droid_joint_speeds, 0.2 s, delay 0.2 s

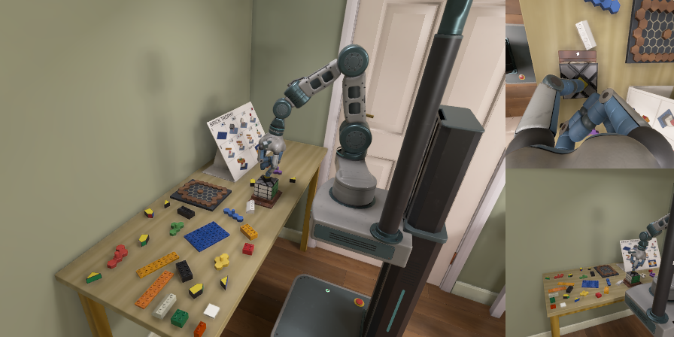R joints 75 -86 4 133 -7 33 60, 413 -65 126, 15 13 -98, 71 -70 1, 34, tips 0 -26 158, -23 0 97, 0 26 158, 14 0 131. Torso joints 577. Base. Camera 29 944 701, 35 -81 -47, -91 -42 4

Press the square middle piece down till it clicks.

[-0.02, 0.02, 0.10, 0.01, 0.01, -0.10, -0.01, 0.79, 0.000, 0.000, 0.000, 0.000, 0.000, 0.000, 0.000, 0.000, 0.000, 0.000, 0.000, 0.000, -0.001, 0.000, 0.000, 0.00]
